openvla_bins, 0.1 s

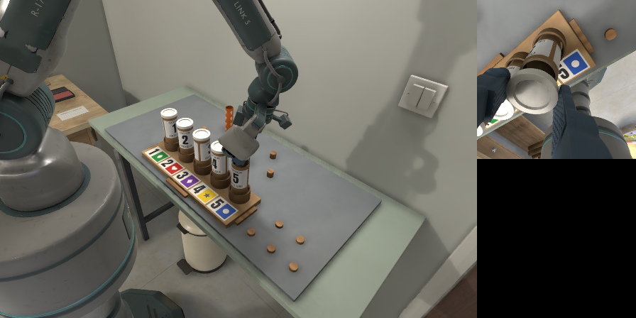R 2 -4 748, -29 71 64, -17 62 -77, 50. Base. Camera 667, 3 -77 -63

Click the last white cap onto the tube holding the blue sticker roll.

128 132 131 128 128 128 114 128 128 128
